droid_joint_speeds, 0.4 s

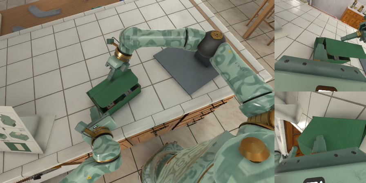R joints 98 24 -89 73 133 -70 47, 585 -12 1092, 9 62 -78, 29 -77 -57, 0. L joints 82 48 -83 141 49 -102 120, 487 132 1116, 89 -16 -43, -13 -99 10, 0. Torso joints 357. Base. Camera 230 85 1648, 35 -23 -91, -64 -77 -5

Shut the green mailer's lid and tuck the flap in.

[0.00, 0.00, 0.00, 0.01, -0.01, 0.01, 0.00, 1.00, 0.37, -0.66, 0.11, -0.45, 1.00, -0.13, 0.09, 1.00, 0.001, 0.000, 0.000, 0.000]
